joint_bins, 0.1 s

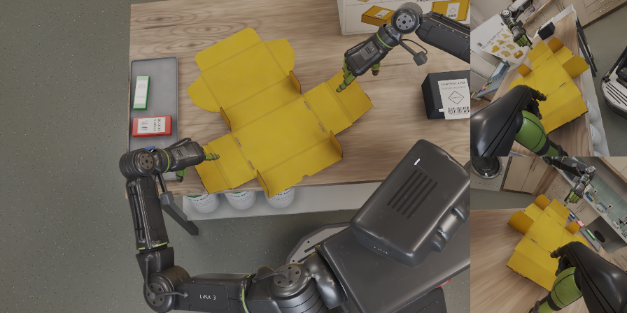R joints 65 58 -67 91 114 -71 -64, 464 -227 943, 0 8 -100, 3 100 8, 70, tips 15 -12 123, 15 103 124, 6 43 74, -10 40 66, -22 39 60. L joints 44 52 -31 88 100 -90 -65, 462 273 943, 0 -7 -100, -3 100 -7, 71, tips 15 12 123, 15 -105 124, 6 -43 75, -10 -40 66, -21 -39 59. Torso joints 436. Base. Camera 9 262 2179, 33 -7 -94, -47 -88 -10

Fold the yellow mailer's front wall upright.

127 130 128 136 127 132 134 152 128 129 128 128 127 128 128 128 128 128 128 128 128 128 128 132 123 125 131 124 128 136 156 128 128 128 128 126 128 128 128 127 128 128 128 128 128 128 128 128 128 128
